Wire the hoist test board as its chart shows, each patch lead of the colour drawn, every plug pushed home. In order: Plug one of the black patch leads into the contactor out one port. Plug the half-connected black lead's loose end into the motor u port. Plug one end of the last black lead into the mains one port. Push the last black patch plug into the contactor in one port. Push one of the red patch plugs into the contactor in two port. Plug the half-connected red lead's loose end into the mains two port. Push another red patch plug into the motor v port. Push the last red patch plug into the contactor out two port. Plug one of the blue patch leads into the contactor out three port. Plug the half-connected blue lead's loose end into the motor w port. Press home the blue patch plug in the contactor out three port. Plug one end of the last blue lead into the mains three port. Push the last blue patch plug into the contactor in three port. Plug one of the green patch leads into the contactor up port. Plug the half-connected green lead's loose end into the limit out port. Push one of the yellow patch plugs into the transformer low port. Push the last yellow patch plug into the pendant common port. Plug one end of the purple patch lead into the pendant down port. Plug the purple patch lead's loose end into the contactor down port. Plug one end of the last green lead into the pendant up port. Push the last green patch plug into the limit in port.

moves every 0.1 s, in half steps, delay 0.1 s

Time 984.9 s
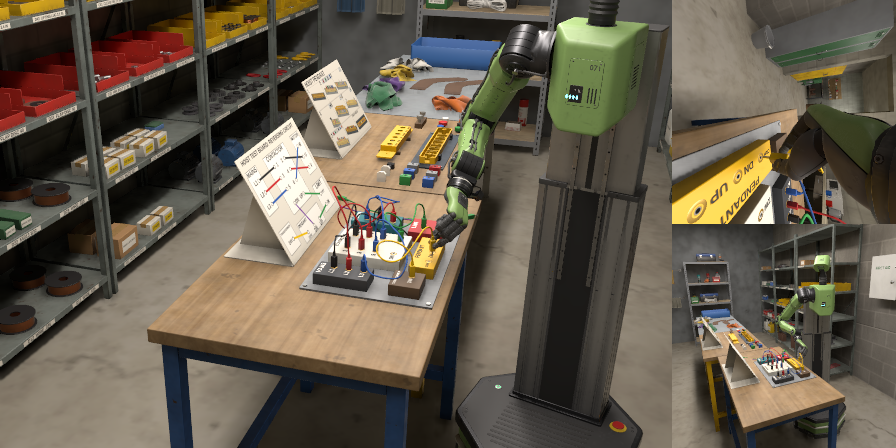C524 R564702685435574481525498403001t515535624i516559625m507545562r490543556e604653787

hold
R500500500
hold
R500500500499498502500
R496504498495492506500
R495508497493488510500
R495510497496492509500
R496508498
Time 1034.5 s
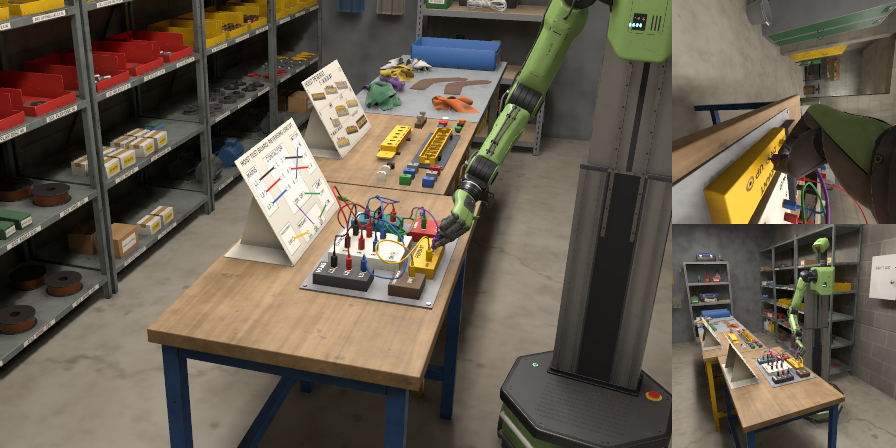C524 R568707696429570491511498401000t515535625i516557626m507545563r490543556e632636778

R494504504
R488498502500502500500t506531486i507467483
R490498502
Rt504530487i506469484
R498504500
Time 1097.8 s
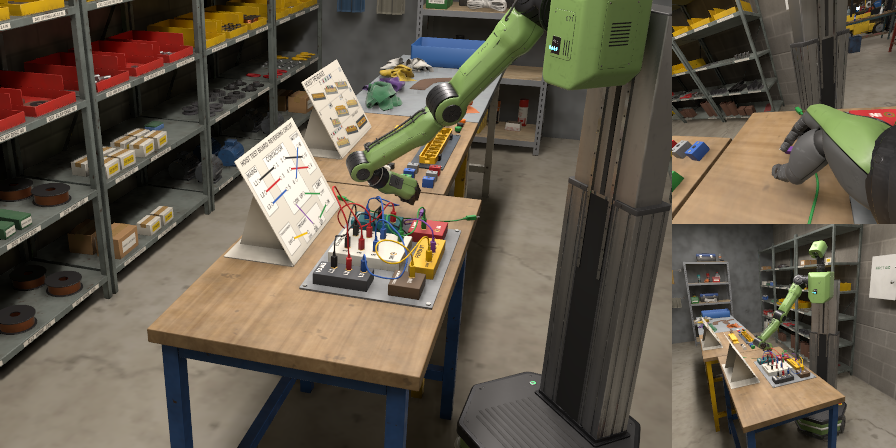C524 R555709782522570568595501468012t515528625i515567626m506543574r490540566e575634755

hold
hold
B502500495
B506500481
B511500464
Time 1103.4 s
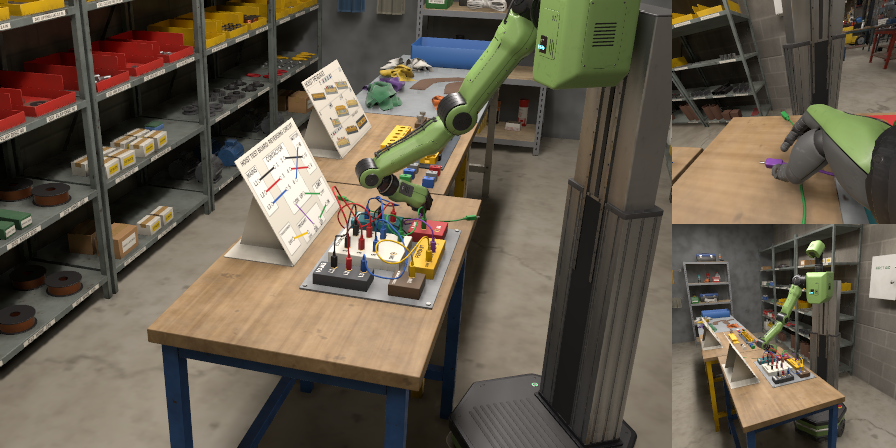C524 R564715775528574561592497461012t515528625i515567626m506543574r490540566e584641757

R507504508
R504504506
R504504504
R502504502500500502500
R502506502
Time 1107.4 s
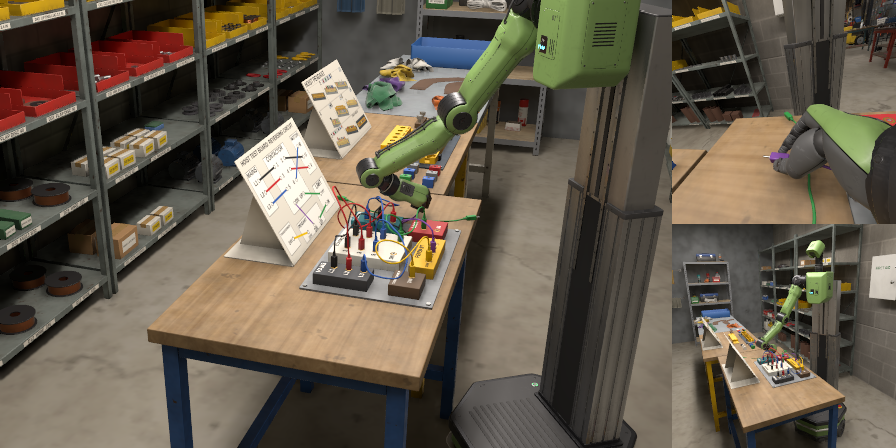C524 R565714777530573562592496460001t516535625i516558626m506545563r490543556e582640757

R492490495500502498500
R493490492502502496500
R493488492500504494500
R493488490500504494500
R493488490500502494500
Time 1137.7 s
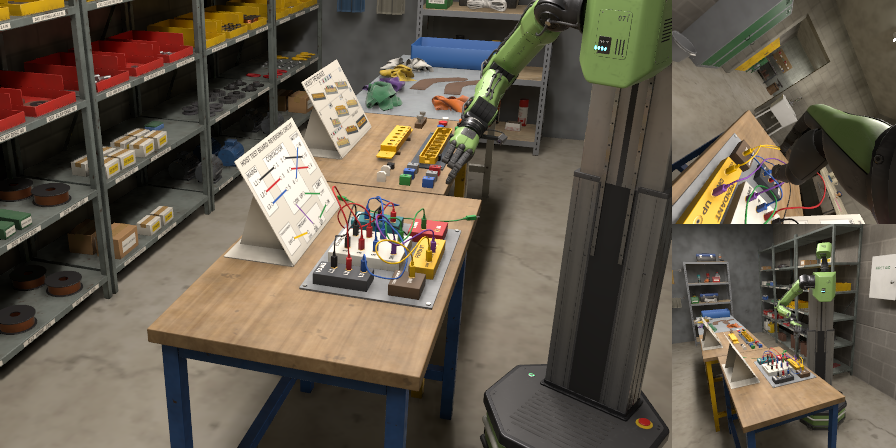C524 R576667703454583468488459409013t515527625i515566626m506544574r490540566e620623810

B460499542
B453498549
R502498501 B447497558
B441497563
B437496567
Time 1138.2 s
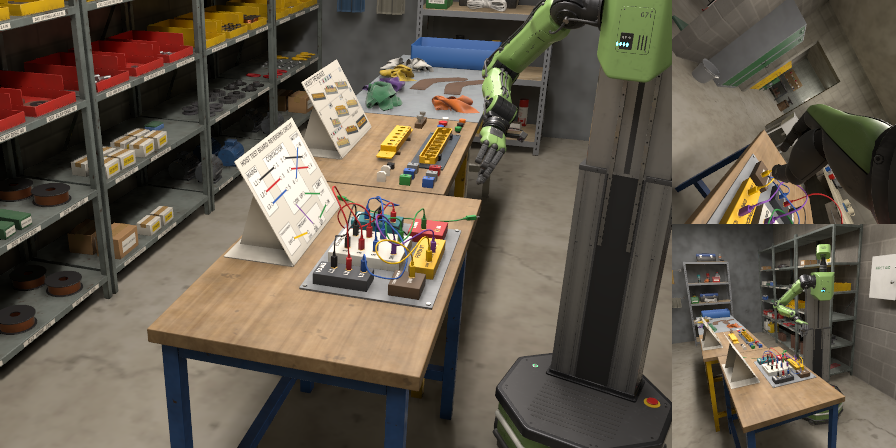C524 R599667704461583460506459409013t515527625i515566626m506544574r490540566e622623817

B433496572
B430495575
B427495576
B427495578
B427495577
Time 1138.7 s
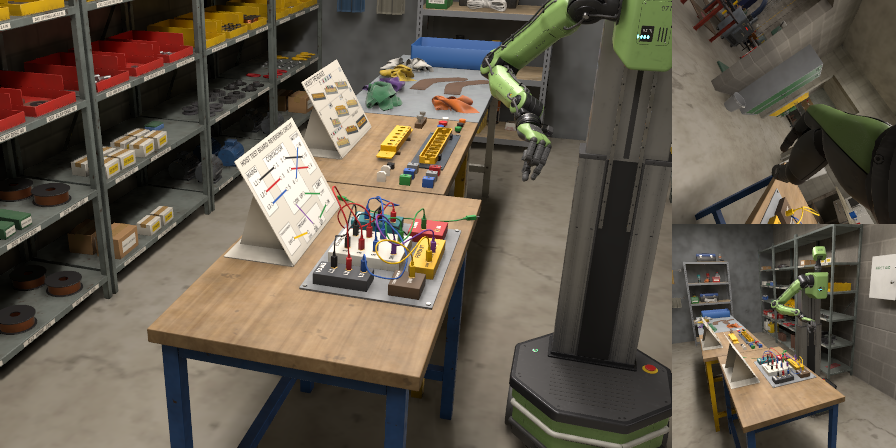C524 R630666713473583451530459414013t515527625i515566626m506544574r490540566e622624828

B428494577
B430495574
B433495570
B436496566
B441496562
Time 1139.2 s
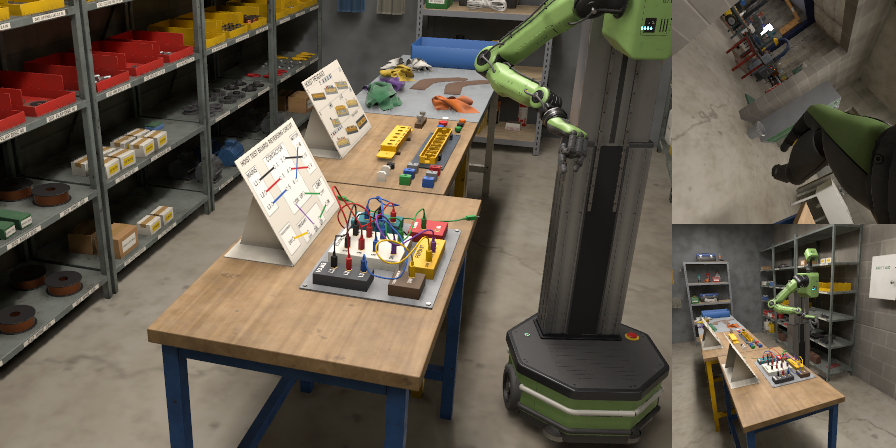C524 R658666729487583446552459425013t515527625i515566626m506544574r490540566e619624838

B447497555
B454497549
B461498541
B468498533
B476499524
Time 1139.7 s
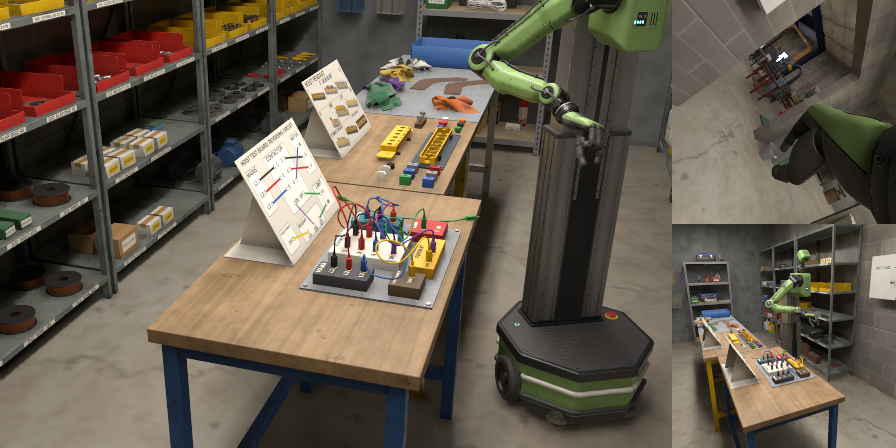C524 R673666744497583444564459435013t515527625i515566626m506544574r490540566e615624844

R500502498 B484499516
hold
hold
hold
hold
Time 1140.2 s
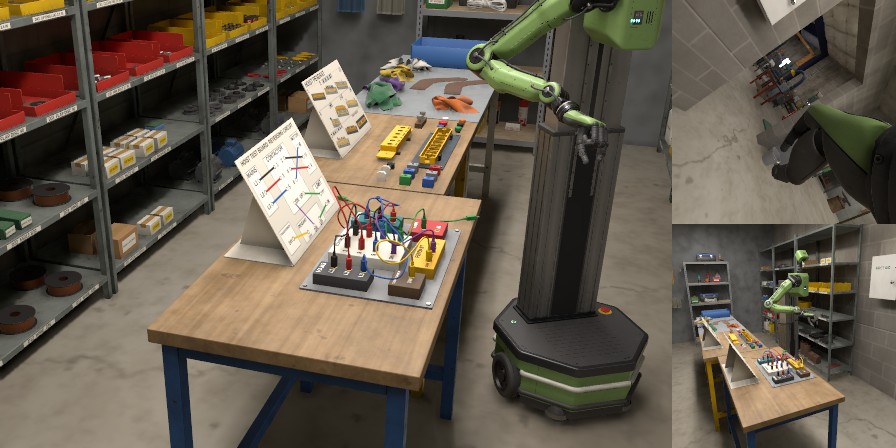C524 R674667746498583444566459437013t515527625i515566626m506544574r490540566e615624846

hold
hold
hold
hold
hold
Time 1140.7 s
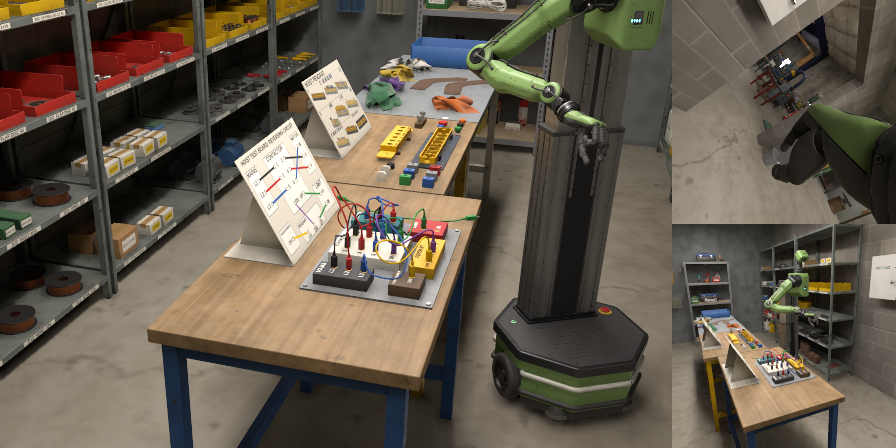C524 R675667746499583444566459437013t515527625i515566626m506544574r490540566e615624845

E487495
E460485
E425472
E395460
E378454
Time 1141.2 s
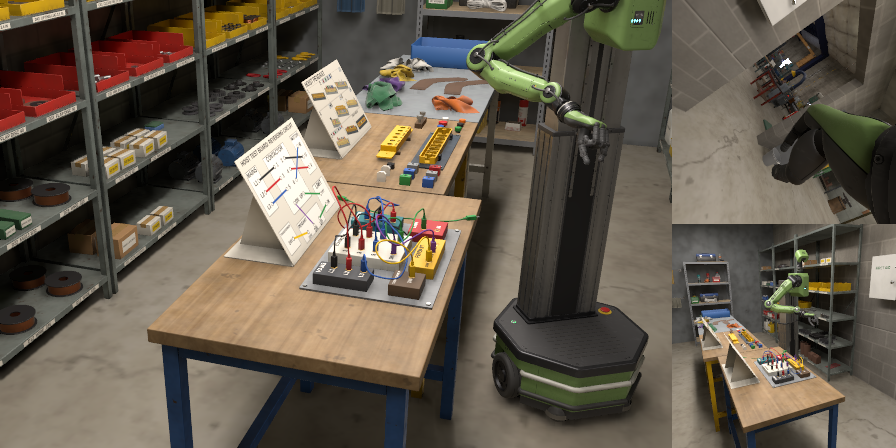C524 R675667746499583444566459437013t515527625i515566626m506544574r490540566e615624845

E380454
E399462
E433475
hold
hold
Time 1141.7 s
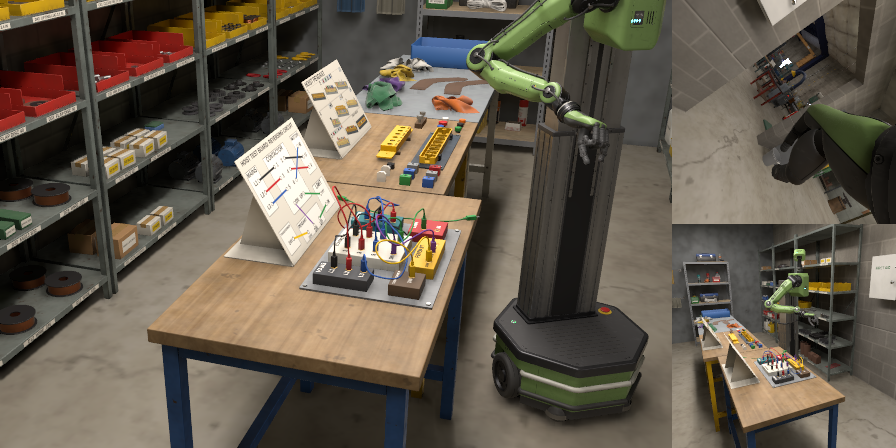C524 R675667746499583444566459437013t515527625i515566626m506544574r490540566e615624845

hold
hold
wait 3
R500504500
R500512500e500512500
R500522500e499522499
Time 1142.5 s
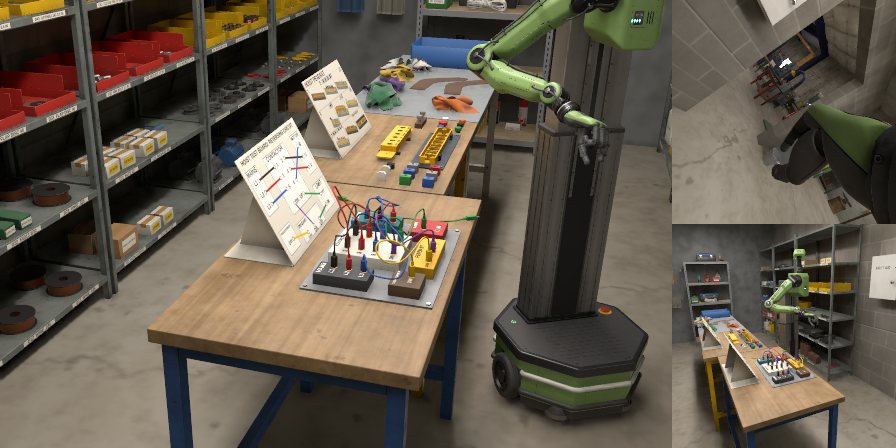C524 R675667746499583444566459437013t515527625i515566626m506544574r490540566e615624845

R500530500e497532497
R500538500e501540501
R500548500e506546505
R503554500e509552508
R503550500e504550504
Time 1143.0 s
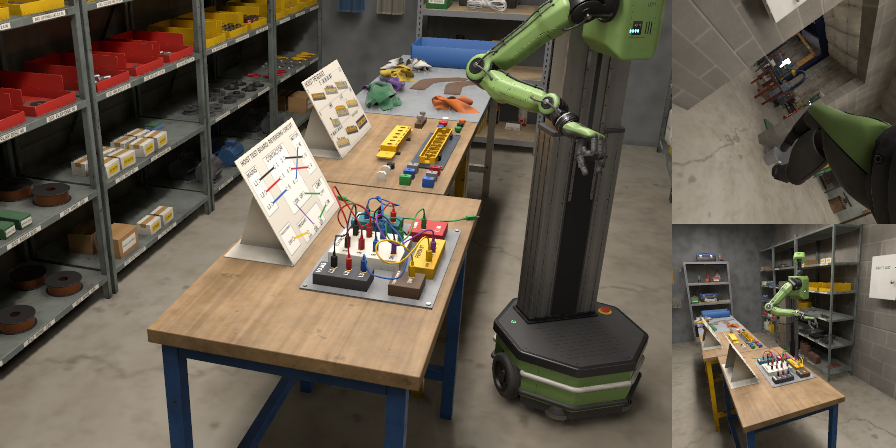C524 R675677746499583444566459437013t515527625i515566626m506544574r490540566e616635846

R501548499e501546501
R501548499e501546501
R501548499e501546501
R501546499e500544500
R501544499e499544499
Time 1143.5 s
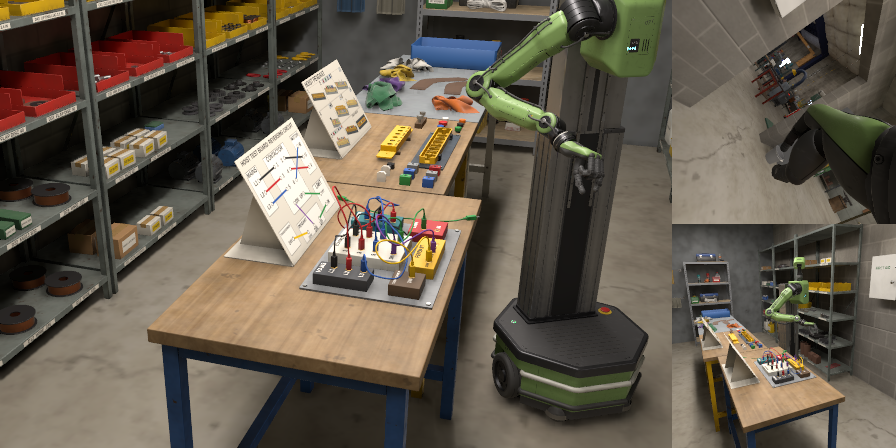C524 R675690746499583444566458437013t515527625i515566626m506544574r490540566e616648846

R501544499e499544499
R503546500e500546500
R501550501e503548503
R500550500e503546503
R500548500e500546500
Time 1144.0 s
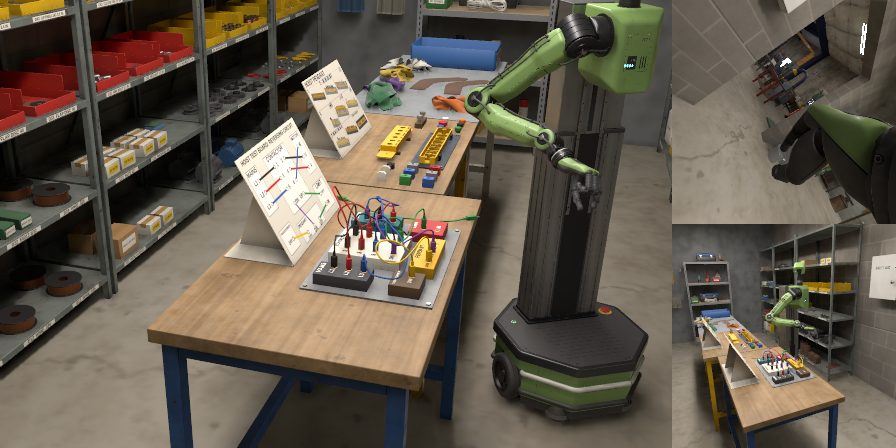C524 R675703746499583444566458437013t515527625i515566626m506544574r490540566e616661846

R501546499e500546500
R501546499e500546500
R501546499e500546500
R501546499e500546500
R503546500e500546500
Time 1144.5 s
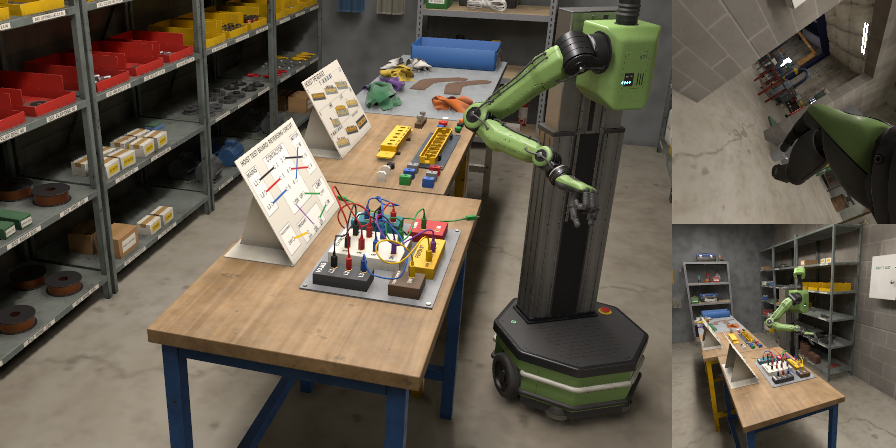C524 R675715746499583444566458437013t515527625i515566626m506544574r490540566e616673846

R501548501e501546501
R500546500e500544500
R500540500e494540495
R501528499e491532492
R500520500e494520495
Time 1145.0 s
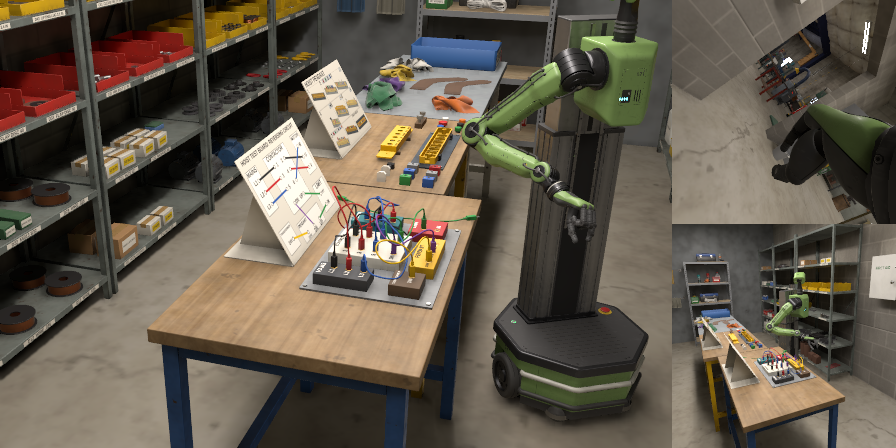C524 R675727746499583444566459437013t515527625i515566626m506544574r490540566e615684845

Re499508499
hold
hold
hold
R496504502503498497500
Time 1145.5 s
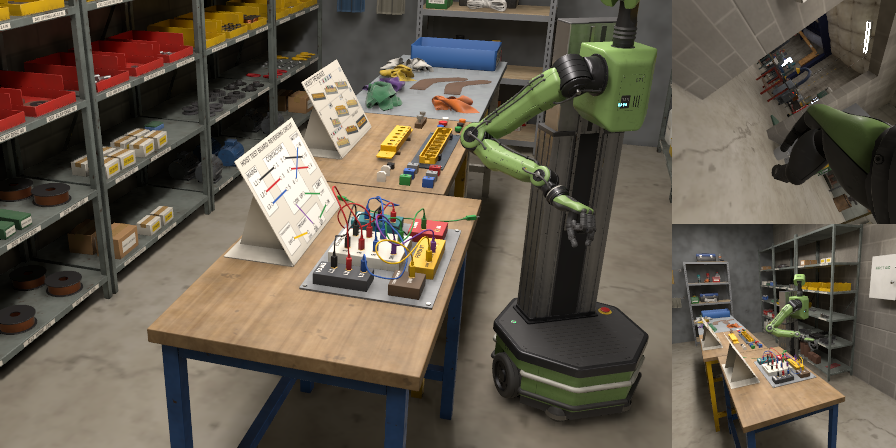C524 R675728746499583444566459437013t515527625i515566626m506544574r490540566e615685845

R490504502505494491500
R483506504509492487500
R480506504513490482500
R479508503516490482500
R477508501517488481500
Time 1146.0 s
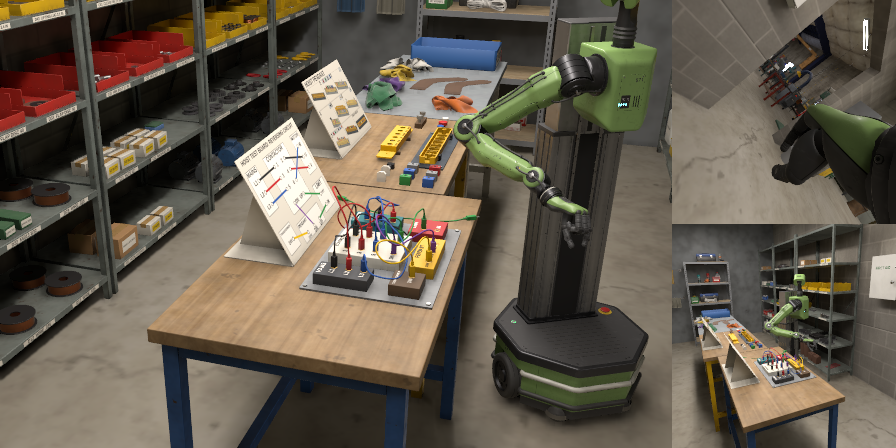C524 R672729747511586451565456438013t515527625i515566626m506544574r490540566e604673837

R473506497519490479500
R469504496519490479500
R466502493519490479500
R460500491520490480500
R455498487520492480500
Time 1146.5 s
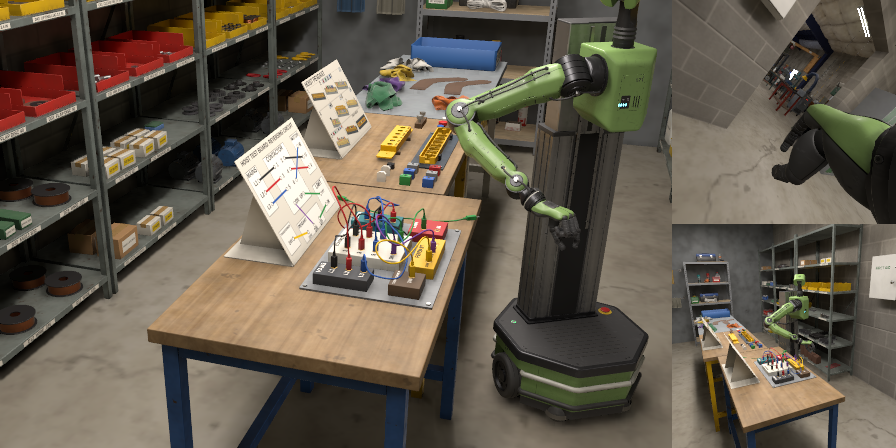C524 R665731747532589468563455437013t515527625i515566626m506544574r490540566e596658824

R451494486520492480500
R444490485522494482500
R438486488523496483500
R433486491523498483500
R429484496526500483500
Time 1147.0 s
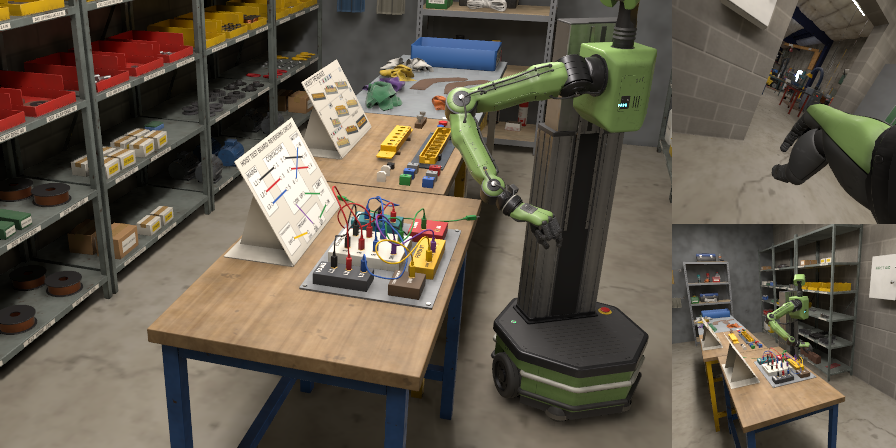C524 R651728744548587488559458432013t515527625i515566626m506544574r490540566e594648815

R426484498527502484500
R425482503529502486500
R425482506529504488500
R424480510529506488500
R424478513531508490500
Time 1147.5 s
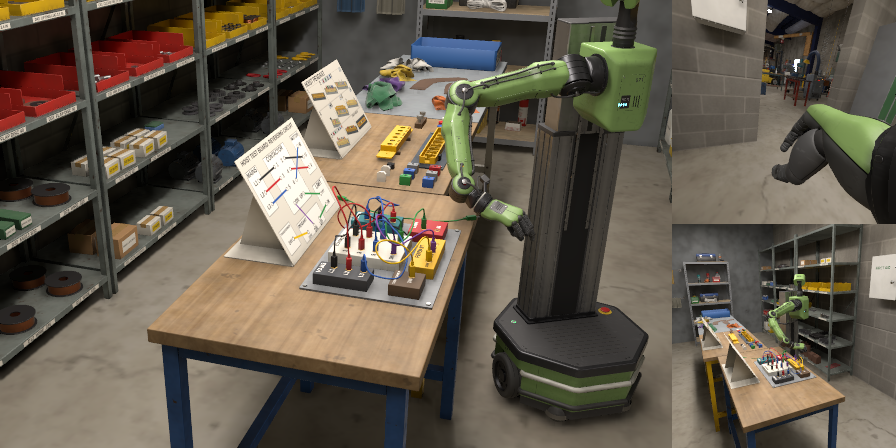C524 R631723745559580507552469421013t515527625i515566626m506544574r490540566e594643810

R424476516531508490500
R426474520531510490500
R426474525531512490500
R428472527531512490500
R429468528531512493500
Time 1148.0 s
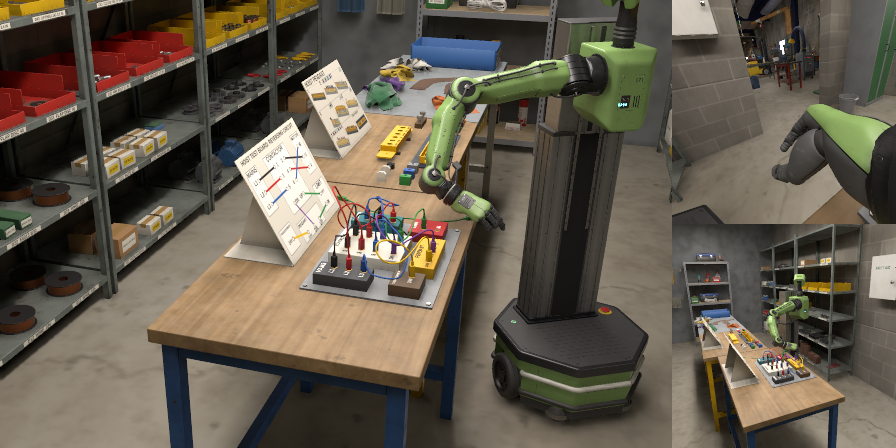C524 R611716751568570522542488410013t515527625i515566626m506544574r490540566e594641808

R431466532531512493500
R434462535528514493500
R438464539525514493500
R444468541520510496500
R456480541511506499500
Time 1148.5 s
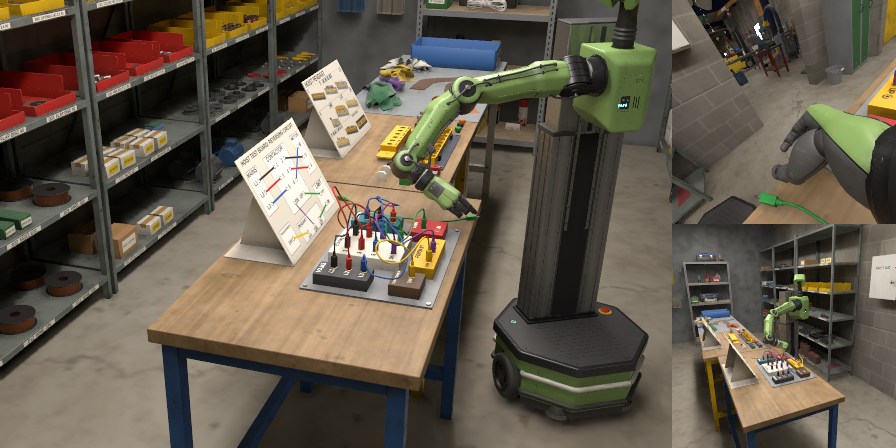C524 R594707760575559530530509405013t515527625i515566626m506544574r490540566e594640808

R471494536501502501500
R487510526493498505500
R499518516488494505500
R506518508489494503500
R506516503490496502500
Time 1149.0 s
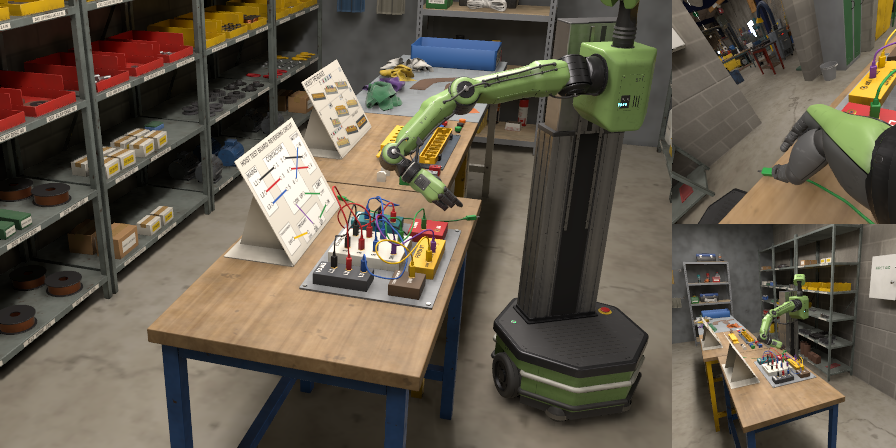C524 R589708767574561528531507405013t515527625i515566626m506544574r490540566e594642810

hold
hold
R500500500
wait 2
R503502500
R507504501
R509506502500498497500
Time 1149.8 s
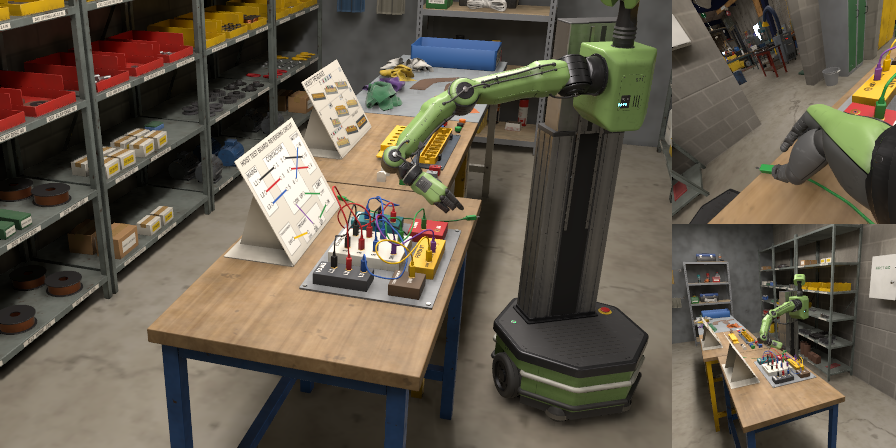C524 R590710767573563527532504405013t515527625i515566626m506544574r490540566e594642811

R510506504
R510506504
R510506504500500497500
R512508505
R513510504498498496500
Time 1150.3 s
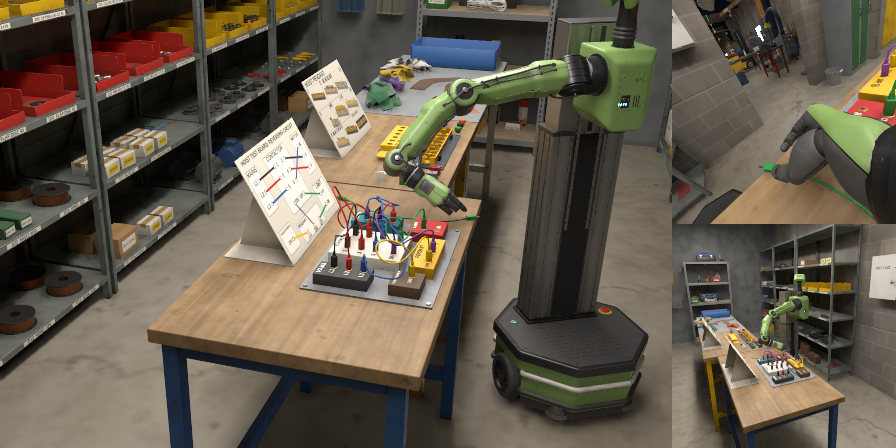C524 R592711768574561527532503405013t515527625i515566626m506544574r490540566e594643812

R513510504
R513510504
R512508505499500499500
R513510506
R513510504499498499500
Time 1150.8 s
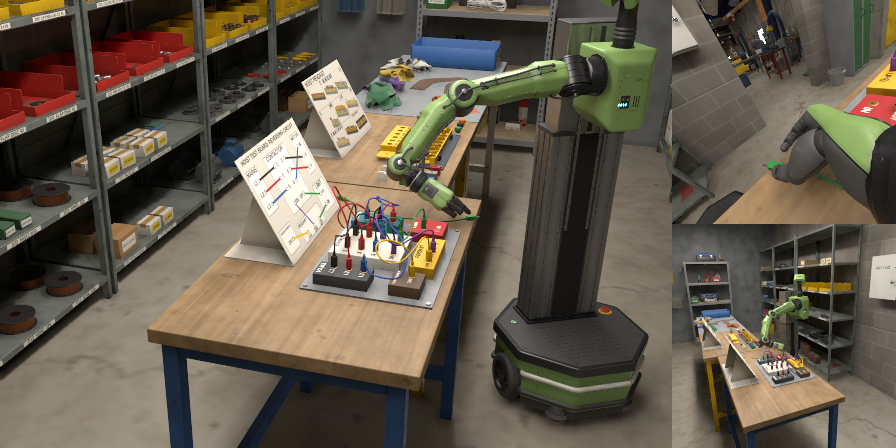C524 R595714769575560527533501406013t515527625i515566626m506544574r490540566e594644814

R511510502
R509508502
R507508501
R507508501499500501500
R507510501
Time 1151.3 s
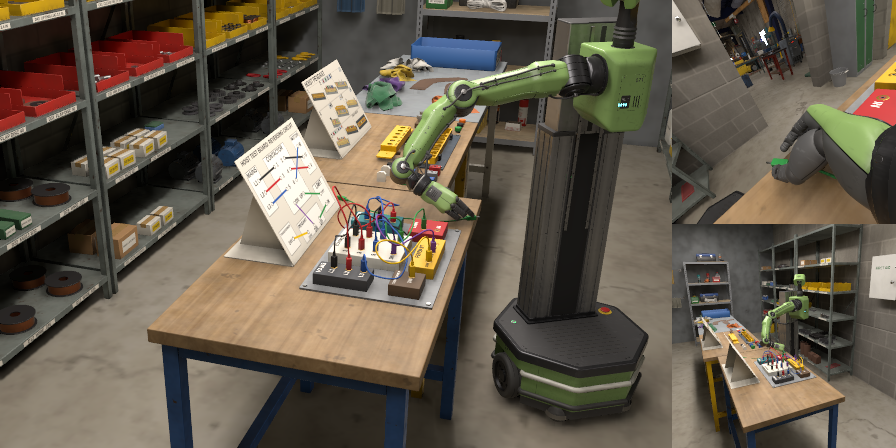C524 R598716770575560528534501406013t515527625i515566626m506544574r490540566e594645814

R504508501499500501500
R504508501499500501500
R503508503499500501500
R501506501499500501500
R500506500
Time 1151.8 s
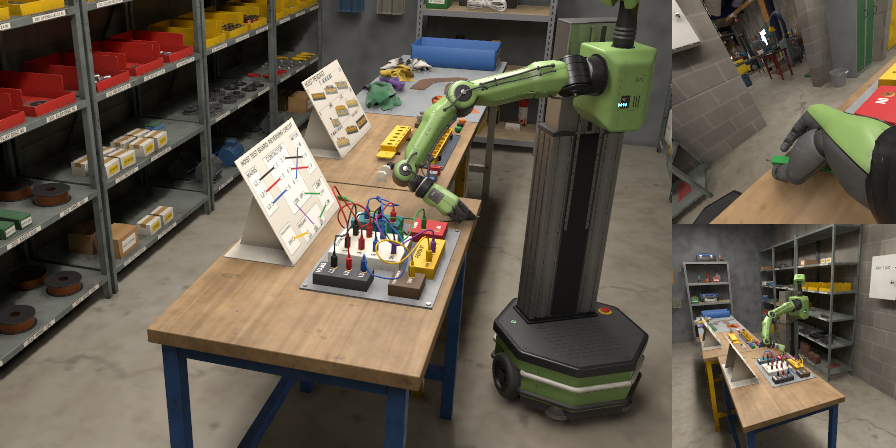C524 R599719770574561527534500406013t515527625i515566626m506544574r490540566e593645815

R501506501500500503500
R501504501
R503502500
R500504500499500501500
hold
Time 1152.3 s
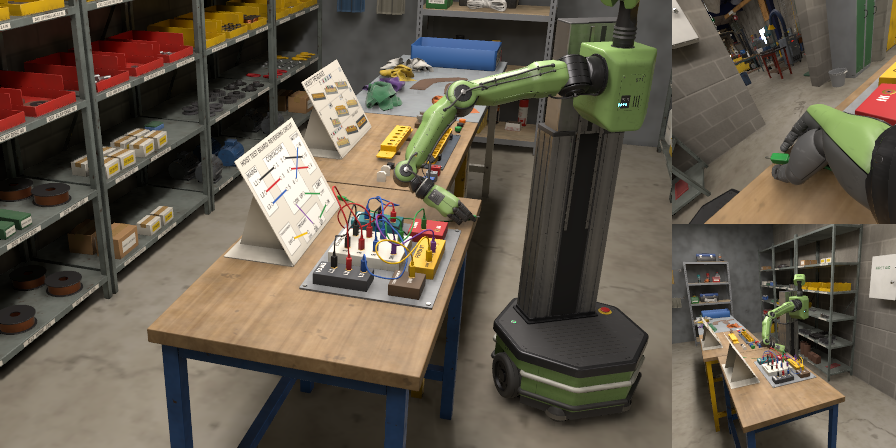C524 R599720770573562527534500406013t515527625i515566626m506544574r490540566e593645815

R500504500
hold
R500502500t498506500i500493500
hold
Ri500498499
Rt498507499
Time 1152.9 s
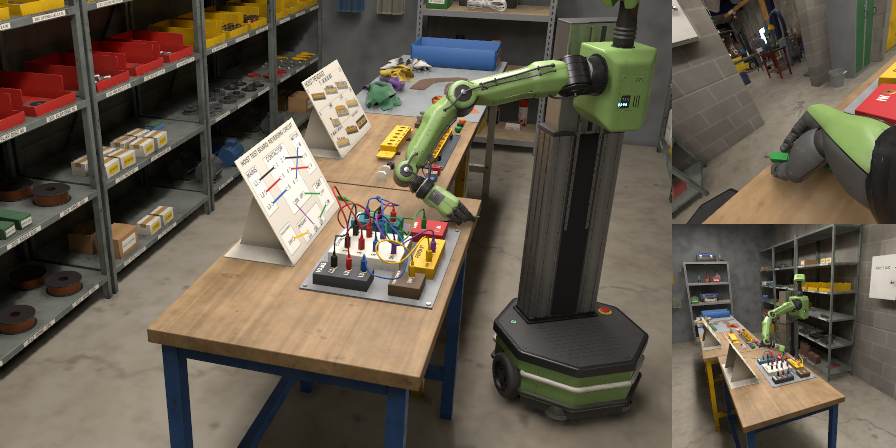C524 R599720770573563526534500406008t517531625i515564627m506544574r490540566e593645815

R497502500500500500500
Rt498506499
R499502499t498505500
hold
Rt498504500
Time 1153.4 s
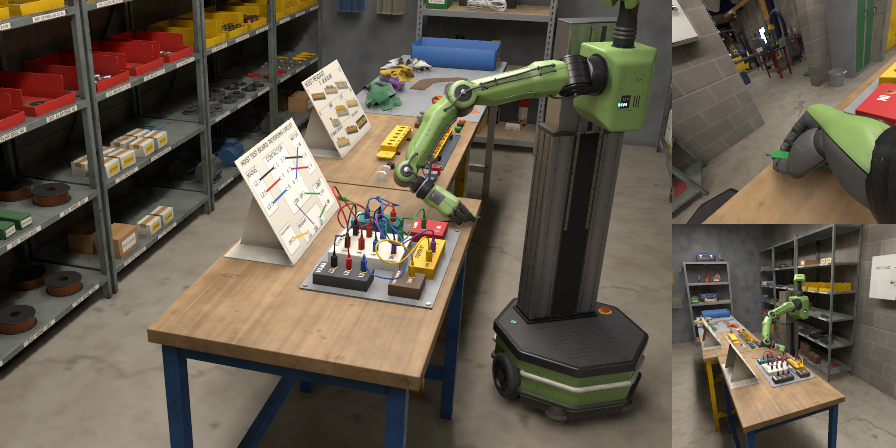C524 R599720771573563527534500406003t517537625i515566626m506544574r490540566e593645815

Rt498506500
Rt498506498i500494499
Rt499513494i502486496m500500497r500500497
Rt500520490i503478492
Rt501522490i504475491m500500497r500500497
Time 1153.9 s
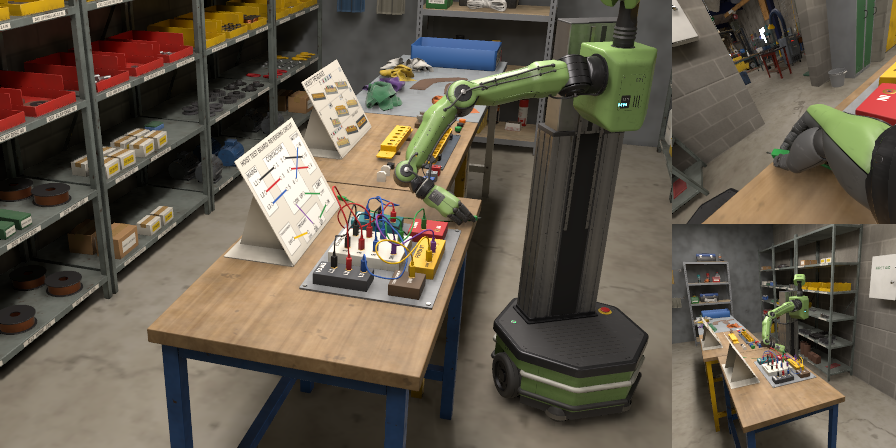C524 R599720770573563526534500406000t517542624i515565626m507544573r490540565e593645815

R497500500t501521491m500500497r500500497
R497498500m500500497r500500497
R497494500500500497500m500500497r500500497
R497490500501500496500m500500497r500500497
R499488501501500496500t500517493i503479493m500500497
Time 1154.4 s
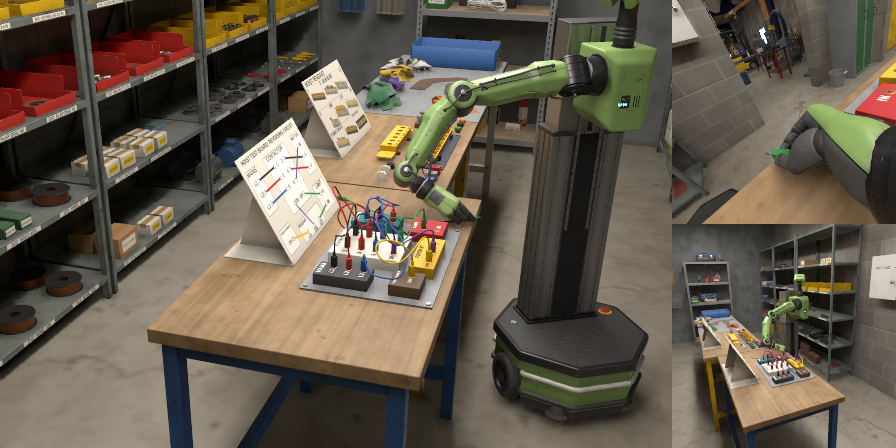C524 R599720770574562526534500406000t517542624i516564626m507544568r490540560e593645815

R501486499503498494500t500511496i502486496m500500497r500501497
R501486499503498494500t499509497i501488497m500500497
R501486499504500493500m500500497
R503486500504500493500m500501498r500501499
R504486501504500493500
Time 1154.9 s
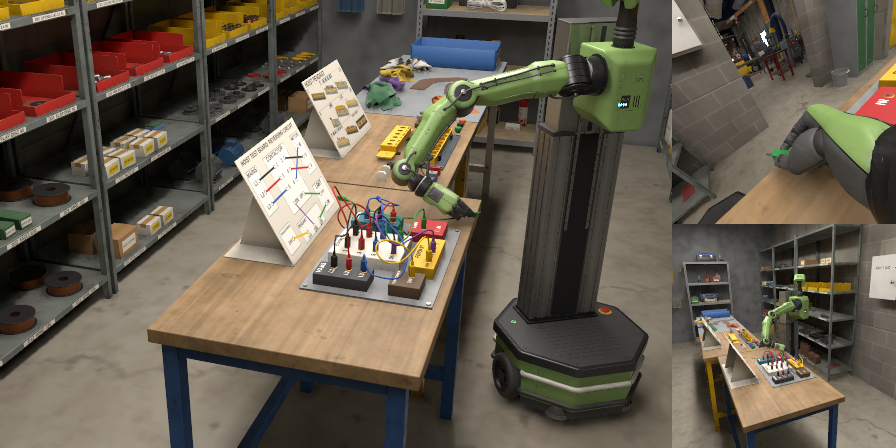C524 R599716770577558528534500406000t516541624i515564626m507544563r490541557e594645814

R504486501505498491500
R506486503505500491500
R504486501507500493500
R504484501507500493500
R504486501508500491500
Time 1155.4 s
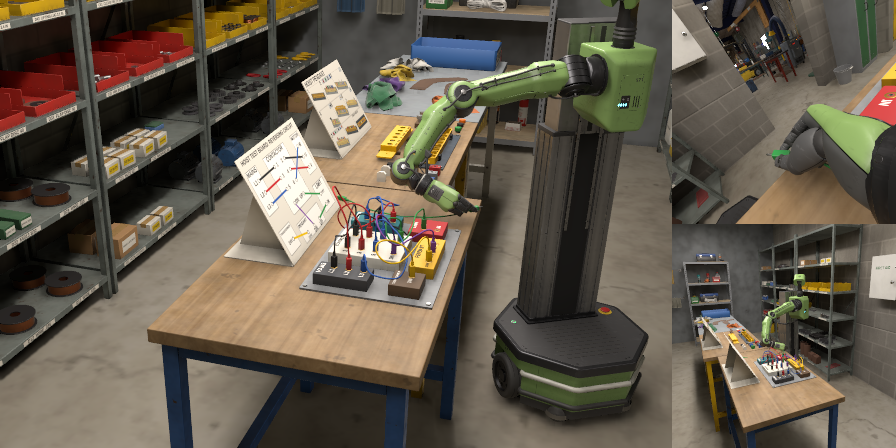C524 R600712771580551531535503406000t516541624i515564626m507545563r490542556e594645814

R504486501508500491500
R504486501508500491500
R504486501508500491500
R504486501509500492500
R504486501511500491500
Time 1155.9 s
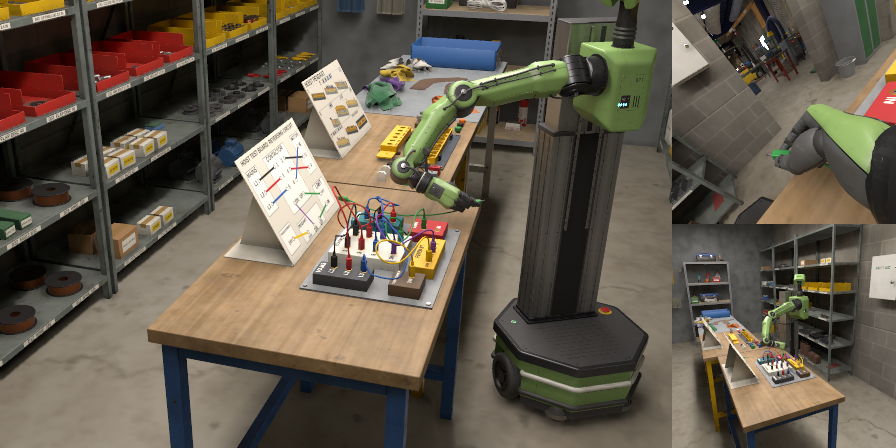C524 R601708771584542534535507406000t516541624i515564626m507545563r490542556e594645814

R504488501509500492500t501511496i502489497r499501500
R503490500508500494500
R503492500507500495500
R503494500505500497500
R501496501504500498500
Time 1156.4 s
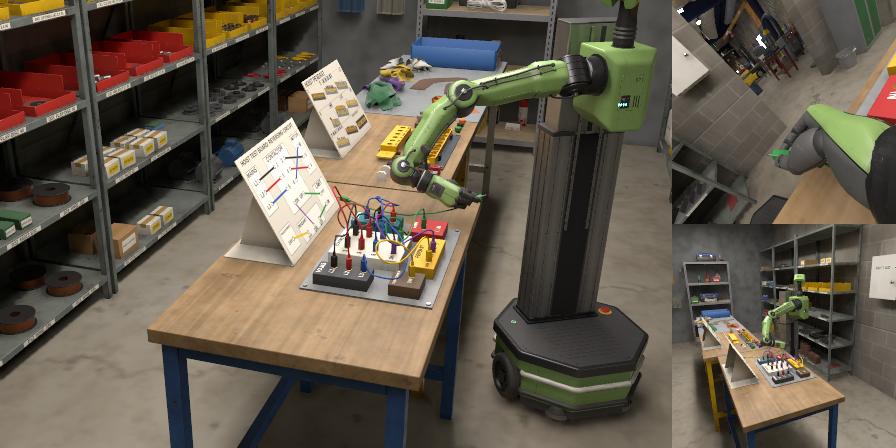C524 R602705771586535537535512407000t516541624i515564626m507545563r489543556e594644813

R500498500
hold
hold
hold
R515514489496500502500
R533530478492502506500
